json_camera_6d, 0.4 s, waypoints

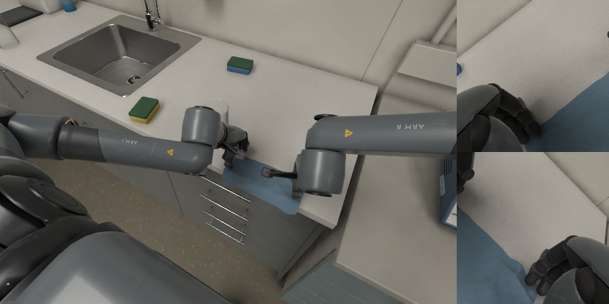R 178 87 614, 1 66 75, 34 -71 62, 40, tips 17 19 123, 26 76 125, 6 74 124, -13 40 67. L 18 18 668, 2 67 74, -51 65 -57, 38, tips 17 -20 124, 26 -74 125, 6 -74 124, -13 -40 67. Camera 554, 0 -62 -79
{"right": {"position": [0.178, 0.087, 0.614], "rotation": [-0.939, -0.248, 0.238, 0.344, -0.706, 0.620], "gripper": 0.040, "thumb": [0.017, 0.019, 0.123], "index": [0.026, 0.076, 0.125], "middle": [0.006, 0.074, 0.124], "ring": [-0.013, 0.040, 0.067]}, "left": {"position": [0.018, 0.018, 0.668], "rotation": [0.861, 0.363, -0.356, -0.507, 0.646, -0.571], "gripper": 0.038, "thumb": [0.017, -0.020, 0.124], "index": [0.026, -0.074, 0.125], "middle": [0.006, -0.074, 0.124], "ring": [-0.013, -0.040, 0.067]}}

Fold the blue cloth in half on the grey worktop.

{"right": {"position": [0.174, 0.097, 0.607], "rotation": [-0.940, -0.246, 0.237, 0.341, -0.642, 0.686], "gripper": 0.038, "thumb": [0.017, 0.020, 0.123], "index": [0.026, 0.074, 0.125], "middle": [0.006, 0.074, 0.124], "ring": [-0.013, 0.040, 0.066]}, "left": {"position": [0.012, 0.026, 0.661], "rotation": [0.864, 0.358, -0.354, -0.503, 0.582, -0.639], "gripper": 0.038, "thumb": [0.017, -0.020, 0.124], "index": [0.026, -0.074, 0.125], "middle": [0.006, -0.074, 0.125], "ring": [-0.013, -0.040, 0.066]}}
